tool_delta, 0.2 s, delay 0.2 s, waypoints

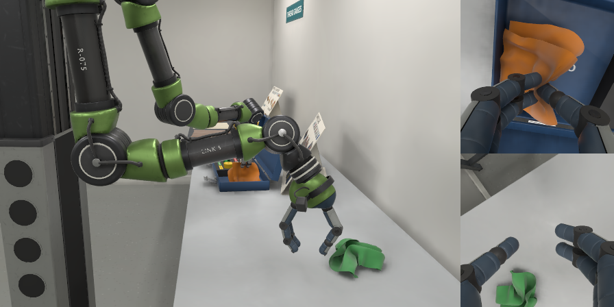R 165 382 766, 0 100 0, -93 0 36, 40, tips 0 -29 145, 12 28 147, -12 28 147. L 62 436 1587, -1 100 0, -24 0 97, 0, tips 0 8 145, 12 -4 146, -12 -5 147. Base. Camera 1351, 0 24 97, 100 -1 0

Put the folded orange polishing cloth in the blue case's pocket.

R500500500500500499499t500500500i500500500m500500500 L496534531500500502500t500478488i500516492m500517491 B500500500
